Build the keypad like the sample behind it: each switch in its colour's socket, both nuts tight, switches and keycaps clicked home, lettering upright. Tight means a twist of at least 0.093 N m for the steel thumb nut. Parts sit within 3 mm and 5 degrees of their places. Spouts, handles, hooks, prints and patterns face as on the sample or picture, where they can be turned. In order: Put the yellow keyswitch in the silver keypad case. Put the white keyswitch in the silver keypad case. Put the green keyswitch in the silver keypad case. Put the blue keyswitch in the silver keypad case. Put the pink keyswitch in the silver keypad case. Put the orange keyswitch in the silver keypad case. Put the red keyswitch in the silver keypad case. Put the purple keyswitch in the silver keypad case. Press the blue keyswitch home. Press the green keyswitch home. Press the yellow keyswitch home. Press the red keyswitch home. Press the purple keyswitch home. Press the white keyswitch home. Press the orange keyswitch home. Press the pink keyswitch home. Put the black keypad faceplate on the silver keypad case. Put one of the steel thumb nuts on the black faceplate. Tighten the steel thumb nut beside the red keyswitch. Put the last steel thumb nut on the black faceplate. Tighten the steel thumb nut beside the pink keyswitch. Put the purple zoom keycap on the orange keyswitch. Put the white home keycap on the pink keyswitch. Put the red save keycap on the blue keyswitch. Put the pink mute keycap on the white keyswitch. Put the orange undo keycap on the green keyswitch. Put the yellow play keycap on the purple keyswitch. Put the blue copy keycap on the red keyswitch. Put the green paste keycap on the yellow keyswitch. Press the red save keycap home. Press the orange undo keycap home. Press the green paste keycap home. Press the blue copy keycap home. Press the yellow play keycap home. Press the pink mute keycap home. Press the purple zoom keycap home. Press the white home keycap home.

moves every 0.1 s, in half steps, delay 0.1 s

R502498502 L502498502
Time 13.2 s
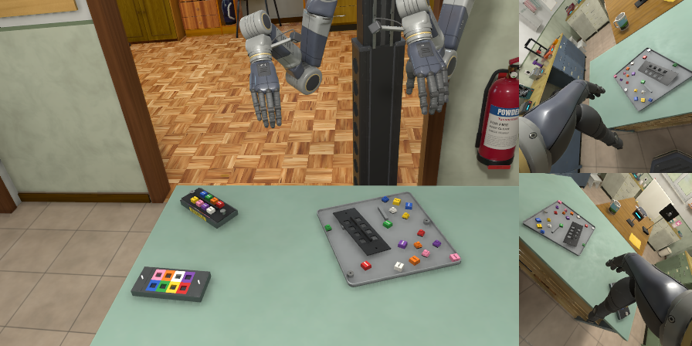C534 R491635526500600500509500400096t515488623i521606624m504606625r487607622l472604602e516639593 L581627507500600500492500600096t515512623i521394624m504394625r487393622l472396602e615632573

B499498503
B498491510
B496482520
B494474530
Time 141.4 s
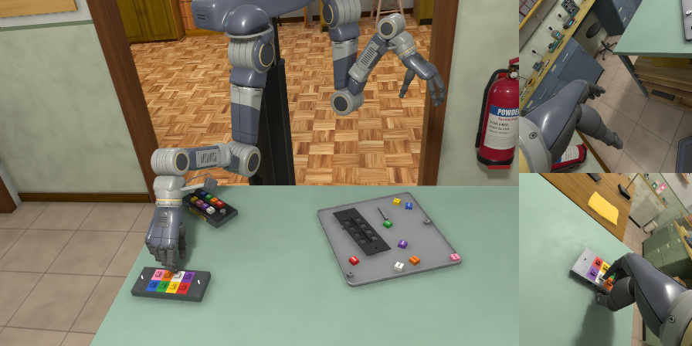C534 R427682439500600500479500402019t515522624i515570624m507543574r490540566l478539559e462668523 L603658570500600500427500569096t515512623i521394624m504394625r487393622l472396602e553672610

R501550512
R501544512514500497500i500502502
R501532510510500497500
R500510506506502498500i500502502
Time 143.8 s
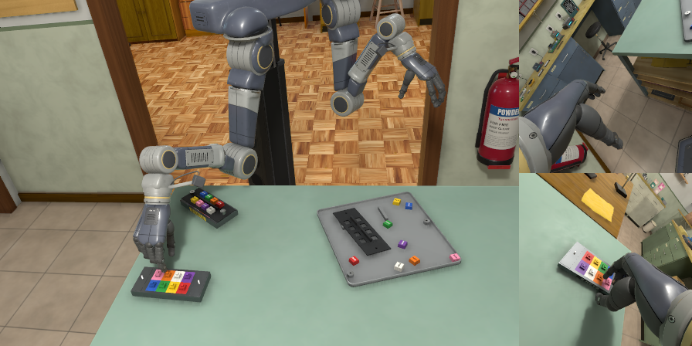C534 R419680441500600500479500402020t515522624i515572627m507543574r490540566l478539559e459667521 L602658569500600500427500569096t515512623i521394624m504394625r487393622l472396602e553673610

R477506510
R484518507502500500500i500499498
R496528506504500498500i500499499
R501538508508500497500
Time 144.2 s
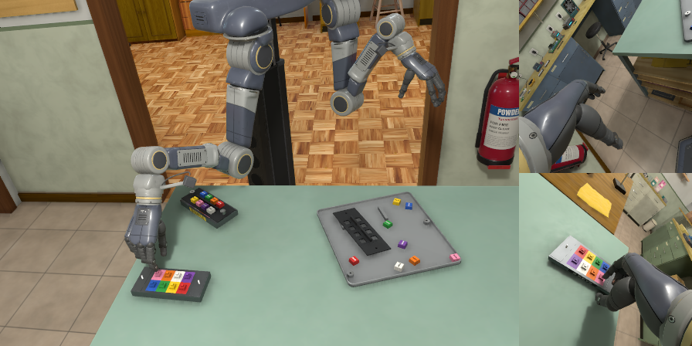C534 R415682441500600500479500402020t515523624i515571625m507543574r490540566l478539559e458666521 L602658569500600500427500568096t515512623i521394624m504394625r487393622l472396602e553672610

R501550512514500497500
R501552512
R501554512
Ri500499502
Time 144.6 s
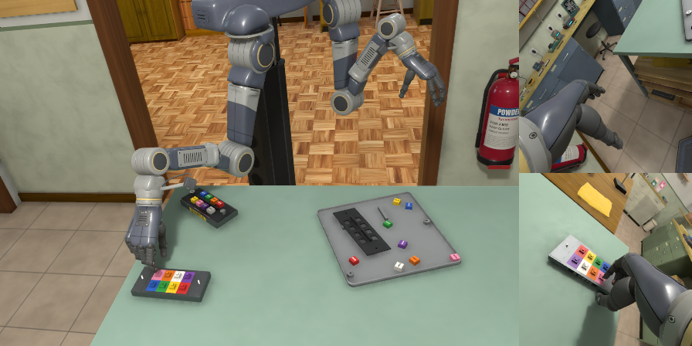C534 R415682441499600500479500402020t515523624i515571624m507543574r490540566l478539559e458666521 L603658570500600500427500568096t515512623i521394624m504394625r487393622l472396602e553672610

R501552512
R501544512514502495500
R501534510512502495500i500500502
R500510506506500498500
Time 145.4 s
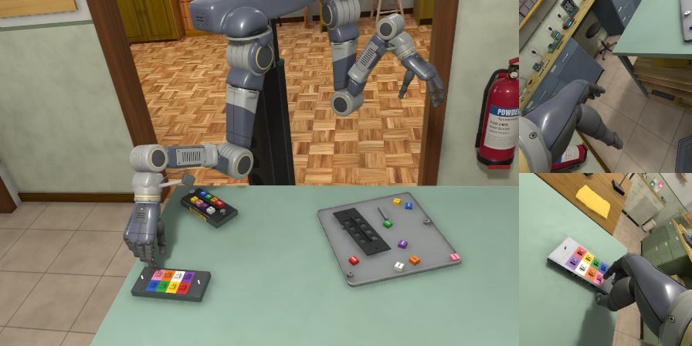C534 R414677442500600500479500402020t515523624i515571626m507543574r490540566l478539559e457666520 L602658569500600500427500569096t515512623i521394624m504394625r487393622l472396602e553673610

R502488504
R500496502
hold
hold
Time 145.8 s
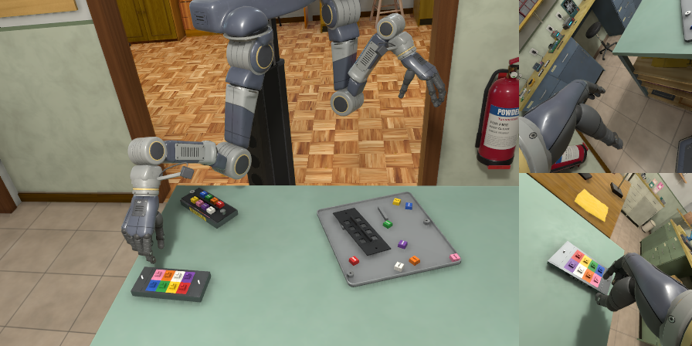C534 R415675442500600500479500402020t515523624i515571625m507543574r490540566l478539559e456665519 L602658569500600500427500569096t515512623i521394624m504394625r487393622l472396602e553672610

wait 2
Rt500499501i500502501m500500501
Rt500492502i501507501m499500510
Rt500483502i502520502m498514535
Rt500473499i506528499m498539547
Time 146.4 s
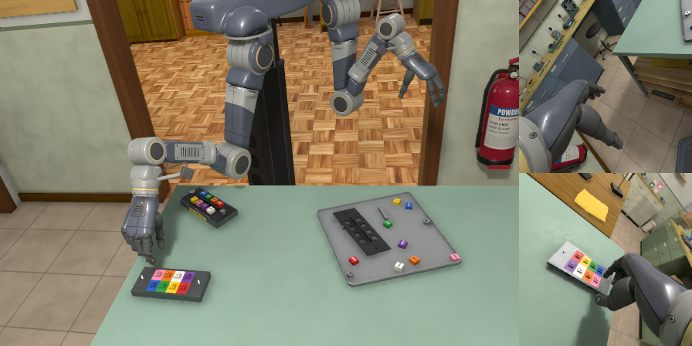C534 R415675442500600500479500402031t515515626i516579627m506543587r490540566l478539559e456665519 L602658569500600500427500569096t515512623i521394624m504394625r487393622l472396602e553672610

Rt501477498i504524498m498558539
Rt501484498i506513498m502545518
Rt500490498i504507498m502524503
Rm502512499
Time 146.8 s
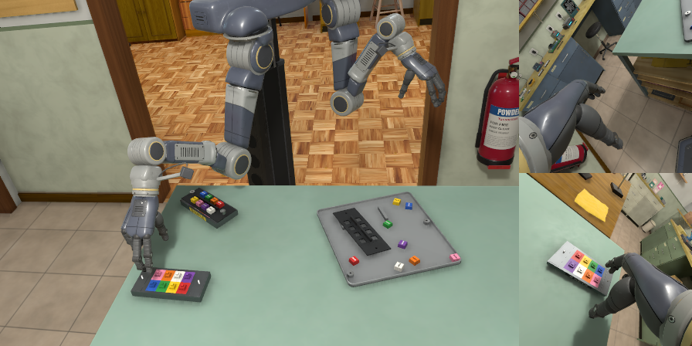C534 R415675442500600500479500402096t516491624i523603625m506599626r490540566l478539559e456665519 L602658569500600500427500569096t515512623i521394624m504394625r487393622l472396602e553672610

hold
hold
R510498505500496500500t500508501i500488501m500490500
R522496506500488500500t500511501i500484501m500488500
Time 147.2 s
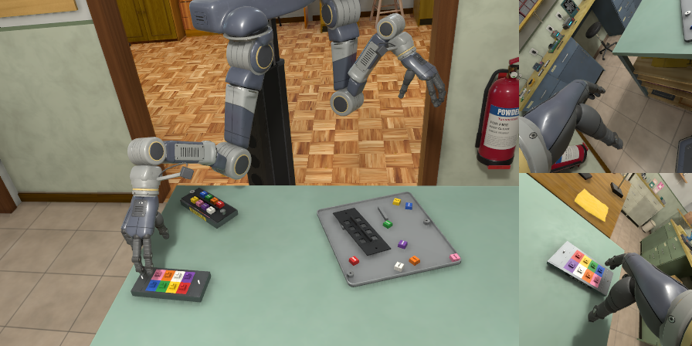C534 R416675442500600500482500402092t515492624i524599625m506600626r490540566l478539559e456665519 L602658569500600500427500569096t515512623i521394624m504394625r487393622l472396602e553672610

R549494509502476500500t500514501i500486501m500488500
R575492513502464500500t500512500i500488500m500488500
R589494516502456500500t500512500i500488500m500488500
R593498516502454498500t500512500i500489500m500488500
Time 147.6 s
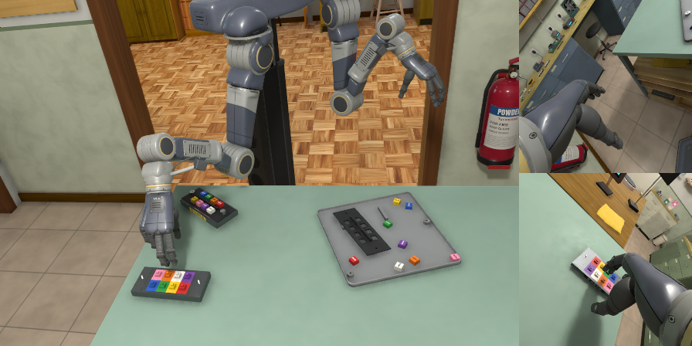C534 R430674444500600502505502400064t515506624i524584625m506587626r490540566l478539559e459667521 L602658569500600500427500569096t515512623i521394624m504394625r487393622l472396602e553672610

R593498516502454498500t500512500i500488500m500488500
R593498516504454500500t500511500i500488500m500488500
R593498516504452500500t500510500i500488500m500488500
R593500516502452500500t500509500i500494500m500489500e504504506
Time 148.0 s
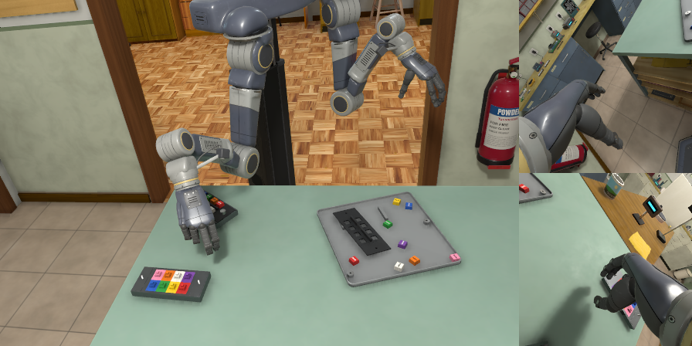C534 R451674447499600504541504409036t515520625i524569626m506572626r490540566l478539559e463668523 L602658569500600500427500569096t515512623i521394624m504394625r487393622l472396602e553672610

R593500516502454500500t500509500i500496500m500494500
R593498516502454500500t500501499i500497499m500498499
R595498516504454500500t500505499i500495499m500496499r500500499l501500499
R595498518504454500500t500501500i500499500m500499500r500500501l501500501
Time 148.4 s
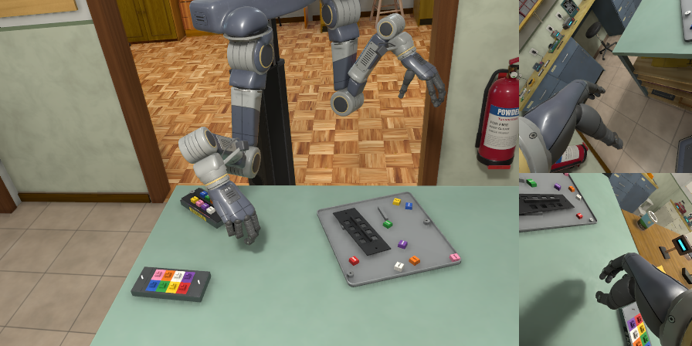C534 R472674451496600505570506429024t515526624i524564625m506566625r490540566l479539559e464669523 L602658569500600500427500569096t515512623i521394624m504394625r487393622l472396602e553673610

R593498516502454500500t500505500i500499500m500497500r500500499l501500500
R593498516502454500500t500501501i500502501m500501501r500500501l500500501
R593498516502454500500m500501500
R593498516500454502500
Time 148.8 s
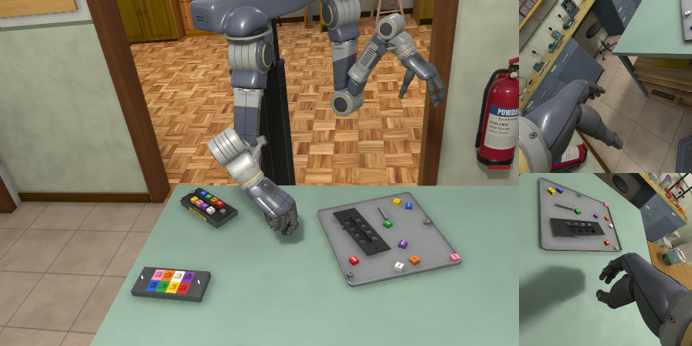C534 R493674454494600505591508459021t515529625i524565626m506565625r490540566l479539560e466668518 L602658569500600500427500569096t515512623i521394624m504394625r487393622l472396602e553673610

R593498518500452502500
R593500518502454500500
R595500516502454500500
R595498516500454502500
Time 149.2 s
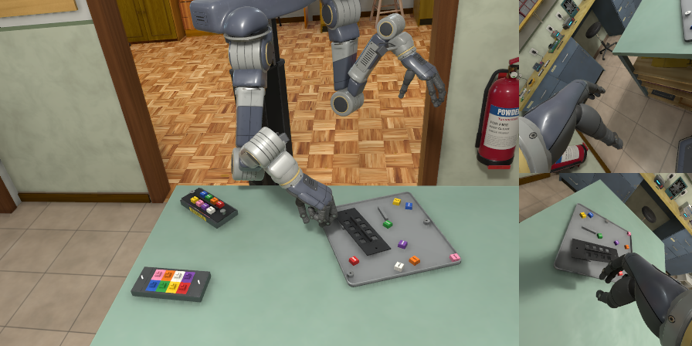C534 R515674457491600503599510494022t515528625i524565626m506565625r490540566l479539560e470665511 L602658569500600500427500569096t515512623i521394624m504394625r487393622l472396602e553673610

R593500516500454502500e519476453
R589504516500456500500
R575518515500462500500
R559530512498470500500
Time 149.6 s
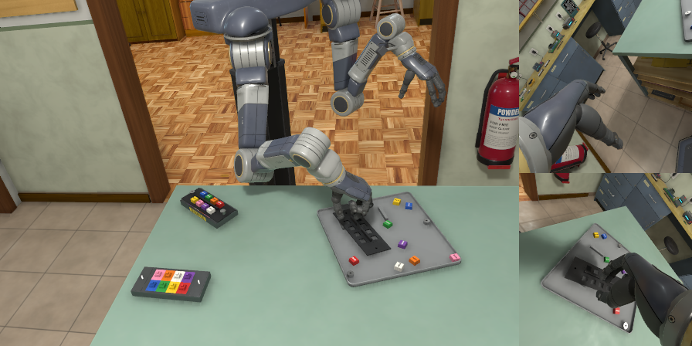C534 R534676460488599500596511527022t515528625i524565626m506565625r490540566l479539560e475660501 L602658569500600500427500569096t515512623i521394624m504394625r487393622l472396602e553673610

R533528508498484500500
R510520503
R500510502500500498500
hold
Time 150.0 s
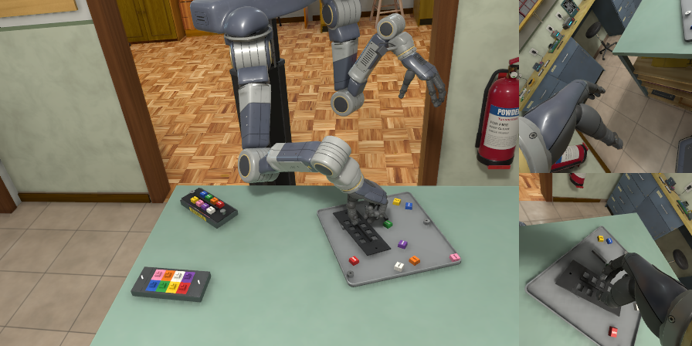C534 R539681461488599498593512534022t515528625i524565626m506565625r490540566l479539560e477660501 L602658569500600500427500569096t515512623i521394624m504394625r487393622l472396602e553673610

R498498502500500500500
hold
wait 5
R500504502500500498500
R498508500
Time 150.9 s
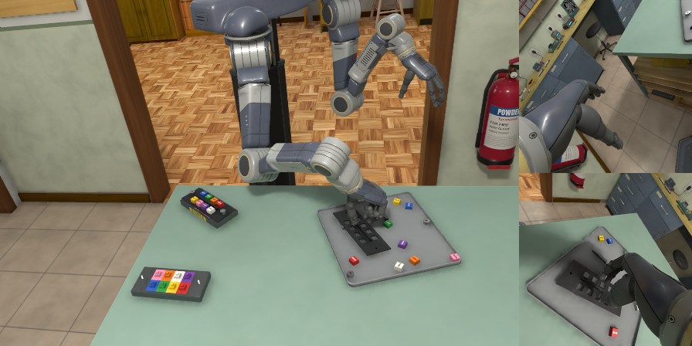C534 R539681461489599498593511534022t515528625i524565626m506565625r490540566l479539560e477660502 L602658569500600500427500569096t515512623i521394624m504394625r487393622l472396602e553673610

R498516500500500498500
R498524502500500498500
R498520502
R500512502
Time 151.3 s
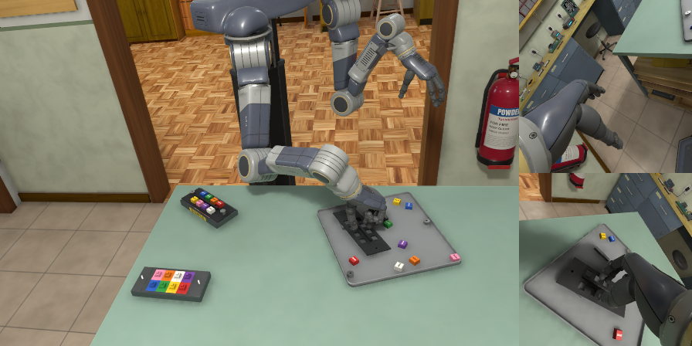C534 R538686461490599499593510534022t515528625i524565626m506565625r490540566l479539560e476662504 L602658569500600500427500569096t515512623i521394624m504394625r487393622l472396602e553673610

hold
hold
Rt500500499
hold
Rt499500499
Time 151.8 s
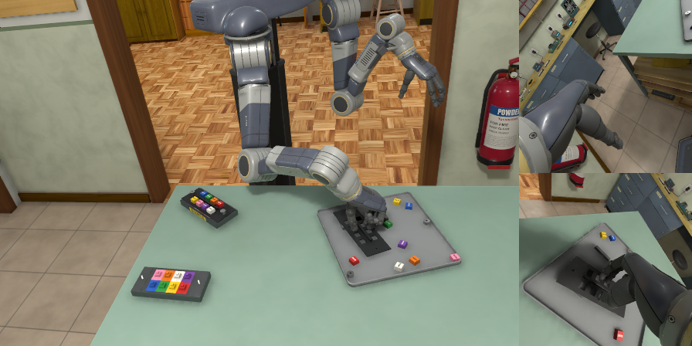C534 R538686461490599498593510534022t515528624i524565626m506565625r490540566l479539560e476662504 L602658569500600500427500569096t515512623i521394624m504394625r487393622l472396602e553673610

R498502502t499501500m500501501
R498500502
hold
hold
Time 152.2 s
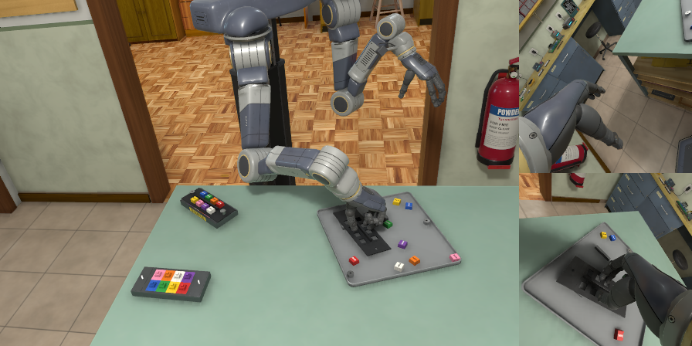C534 R538686461490599498593510534022t515529624i524565626m506566626r490540566l479539560e476662504 L602658569500600500427500569096t515512623i521394624m504394625r487393622l472396602e553673610

hold
Rt500504500i500493499m500494499
hold
Rt500504500i500494500m500494500
Rt500504500i500496500m500495500
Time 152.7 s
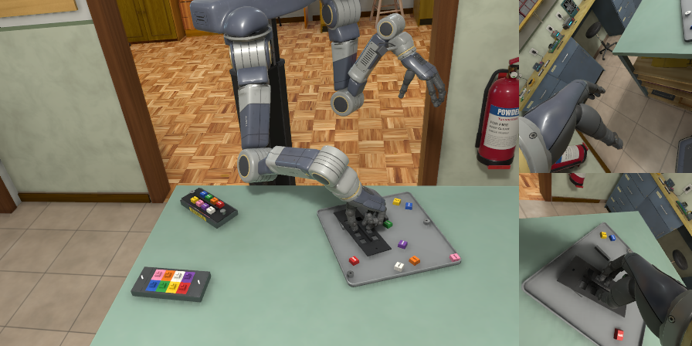C534 R538686461490599498593510534014t515531624i524559625m506561625r490540566l479539560e476662504 L602658569500600500427500569096t515512623i521394624m504394625r487393622l472396602e553673610

Rt500504500i500496500m500495500
Rt500505500i500495500m500499500
Rt500505500i500495500m500500499
Rt500505500i500499500
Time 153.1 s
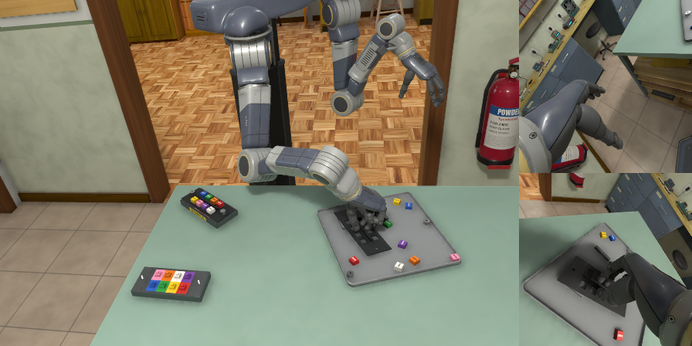C534 R538686461490599498593510534007t515534625i524555626m506558626r490540566l479539560e476662504 L602658569500600500427500569096t515512623i521394624m504394625r487393622l472396602e553673610

Rt500506500
Rt500506500
Rt500505498i499494498m500498499r500500499
Rt501511495i498489496m500494497r500500497l500500498
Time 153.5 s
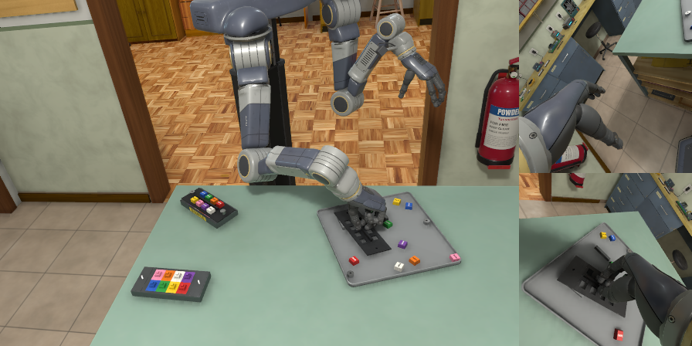C534 R538686461490599498593510534003t515539625i524556626m506559625r490540566l479539560e476662504 L602658569500600500427500569096t515512623i521394624m504394625r487393622l472396602e553673610

Rt502519491i496485494m499490496l501500497
Rt502520491r500500497
Rt502520491i496486494r500500497l501501497
Rr500500497
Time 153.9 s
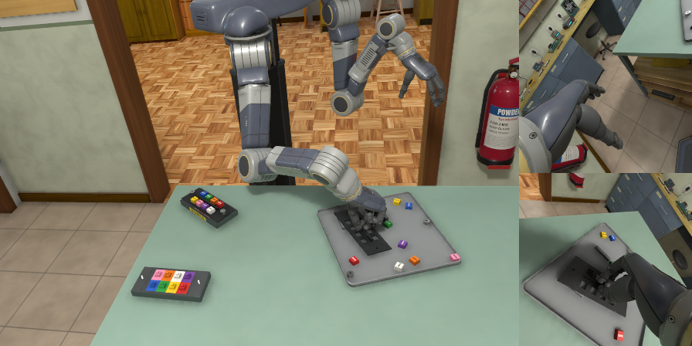C534 R538686461490599498593510534000t515540624i523554626m505555624r490540563l479539557e476662504 L602658569500600500427500569096t515512623i521394624m504394625r487393622l472396602e553673610

Rr500500497l500500498
Rr500500497l500500498
hold
R500494502r500501497l500501498
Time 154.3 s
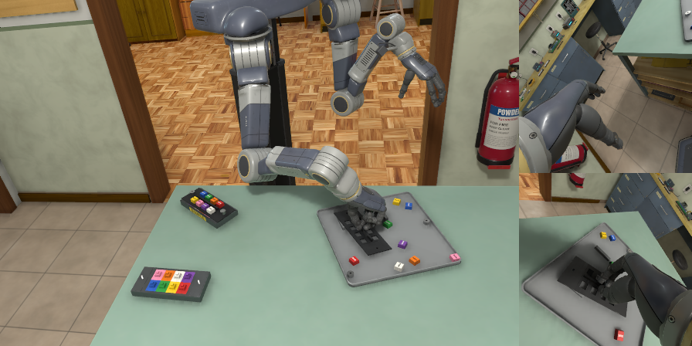C534 R538686461490599498593510534000t515540623i523554626m505555623r490540559l479540554e476662504 L602658569500600500427500569096t515512623i521394624m504394625r487393622l472396602e553673610

R500486502
R496466500
R488442499500504498500t503519492m500493496r500501499l500501498
R463436492500518498500
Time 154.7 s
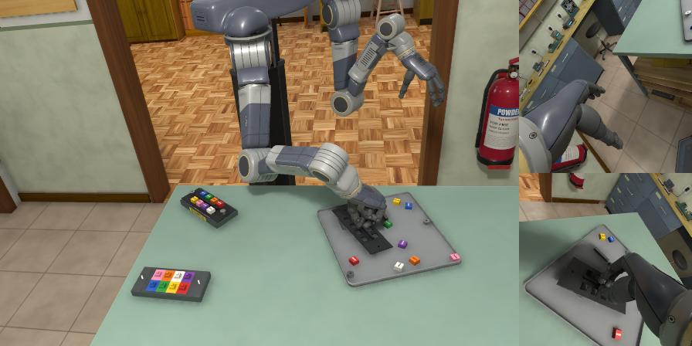C534 R538681461490599499594510534000t514540623i523553625m505555624r490541557l478540552e476660501 L602658569500600500427500569096t515512623i521394624m504394625r487393622l472396602e553673610

R429452485500538498500
R402472477500552498500r499501499
R386488472500560498500
R380496470500564498500
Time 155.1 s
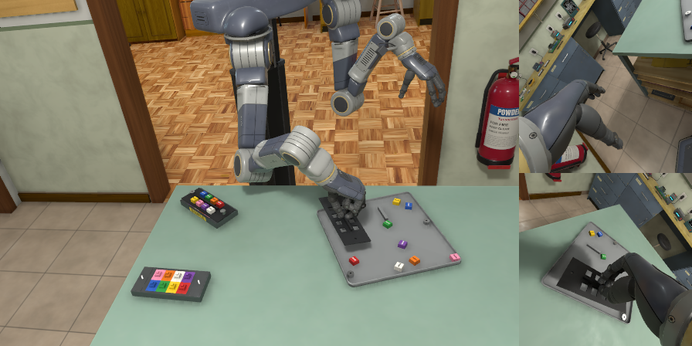C534 R521672456492600501600508503000t514540623i523553625m506555624r490542556l478541551e470663508 L602658569500600500427500569096t515512623i521394624m504394625r487393622l472396602e553673610

R378498470500564498500
R380498468500564498500e474510534
R380500468498564498500
R378500470498564500500
